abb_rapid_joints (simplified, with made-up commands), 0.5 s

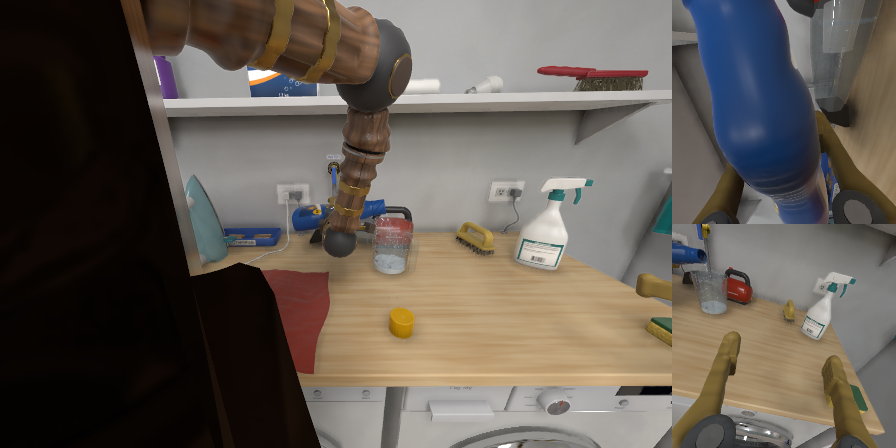R joints 64 19 97 61 -25 -15 90, 662 34 190, 51 82 -24, 85 -53 0, 100. L joints 95 14 -21 90 43 72 111, 483 617 168, 50 86 -3, 12 -11 -99, 63. Torso joints 590. Camera 143 79 374, 50 79 -35, 84 -54 -1
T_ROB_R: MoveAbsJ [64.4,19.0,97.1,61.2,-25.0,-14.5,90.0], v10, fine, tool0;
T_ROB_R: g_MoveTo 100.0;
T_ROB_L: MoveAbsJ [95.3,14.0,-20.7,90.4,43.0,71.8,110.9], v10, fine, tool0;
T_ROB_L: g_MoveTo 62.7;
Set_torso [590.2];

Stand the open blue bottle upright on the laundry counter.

T_ROB_R: MoveAbsJ [64.8,19.3,96.8,61.8,-25.0,-14.3,90.4], v10, fine, tool0;
T_ROB_L: MoveAbsJ [96.7,17.8,-16.8,90.7,38.3,72.2,125.6], v40, fine, tool0;
T_ROB_L: g_MoveTo 53.2;
Set_torso [587.8];
